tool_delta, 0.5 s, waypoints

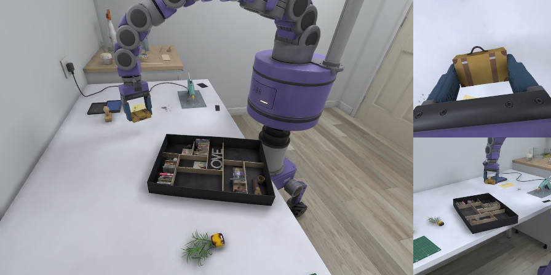R -253 414 726, 7 99 -10, -77 -1 -64, 74. Base. Camera 1233, 2 58 81, 100 -3 0

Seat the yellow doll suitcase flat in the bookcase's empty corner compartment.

R663408504497500540494 B500500500
